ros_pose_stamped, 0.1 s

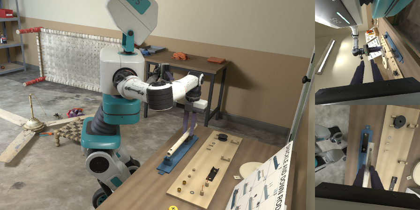R 335 -299 113, 0 1 -100, 79 -62 -1, 20. L 318 38 245, 5 -100 0, 0 0 -100, 24. Base. Camera -31 -1369 701, 18 91 -38, 98 -17 6
right_pose: {position: {x: 0.3349, y: -0.2994, z: 0.1128}, orientation: {x: -0.899, y: -0.438, z: 0.000, w: 0.006}}
right_gripper: {position: 0.0204}
left_pose: {position: {x: 0.3182, y: 0.0376, z: 0.2451}, orientation: {x: -0.018, y: 0.706, z: -0.708, w: 0.018}}
left_gripper: {position: 0.0243}
base: {forward: 0.0000, left: 0.0000, turn_left: 0.000}

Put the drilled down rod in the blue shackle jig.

right_pose: {position: {x: 0.3131, y: -0.2887, z: 0.1038}, orientation: {x: -0.899, y: -0.439, z: 0.005, w: 0.009}}
right_gripper: {position: 0.0015}
left_pose: {position: {x: 0.3182, y: 0.0377, z: 0.2447}, orientation: {x: -0.018, y: 0.706, z: -0.708, w: 0.018}}
base: {forward: -0.0001, left: 0.0000, turn_left: 0.000}
